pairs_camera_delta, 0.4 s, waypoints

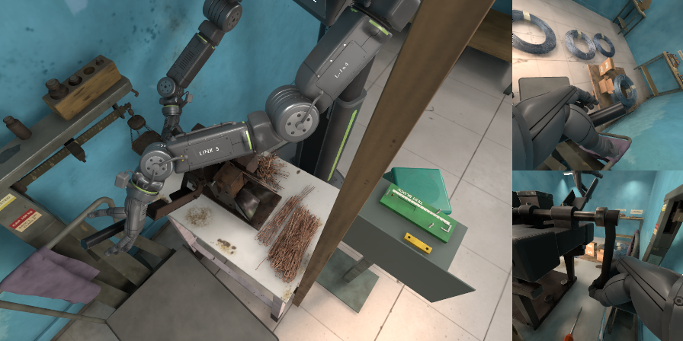R -241 -72 1037, 49 76 43, -56 65 -51, 0, tips 14 37 103, 18 42 106, 5 41 103, -10 38 102, -23 40 92. L -329 134 662, -93 35 13, -37 -92 -14, 75, tips 12 4 105, 18 -83 106, 3 -83 106, -11 -83 102, -23 -83 89. Base. Camera 925, -2 -50 -87

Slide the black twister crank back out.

R: position x=-10 y=-7 z=+3 rotation rx=-0.3 ry=+0.2 rz=+0.3 thumb thumb_x=+4 thumb_y=+24 thumb_z=-13 index index_x=-2 index_y=-18 index_z=-9 middle middle_x=-1 middle_y=-3 middle_z=-2 ring ring_x=+0 ring_y=+0 ring_z=+0 little little_x=+0 little_y=-2 little_z=-1 | L: position x=+70 y=-34 z=-20 rotation rx=-0.2 ry=-0.1 rz=+0.2 grip=+1 thumb thumb_x=+0 thumb_y=+1 thumb_z=+0 index index_x=+0 index_y=+0 index_z=+0 middle middle_x=+0 middle_y=-1 middle_z=+0 ring ring_x=+0 ring_y=+0 ring_z=+0 little little_x=+0 little_y=-1 little_z=-1 | base forward=+0 left=+0 turn_left=+0.0
